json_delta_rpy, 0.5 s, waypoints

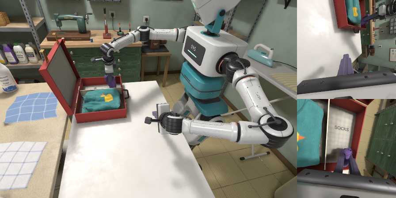R 596 -226 90, -1 -35 -94, -2 -94 35, 17. L 394 182 109, -2 -82 -58, -2 -58 82, 0. Base. Camera 618 729 681, -24 -74 -63, -96 26 7

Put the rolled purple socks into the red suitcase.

{"right": {"position": {"x": 0.9, "y": 15.8, "z": -7.4}, "rotation": {"roll": 3.3, "pitch": -0.2, "yaw": 0.1}, "grip": 0.12}, "left": {"grip": 0.01}}
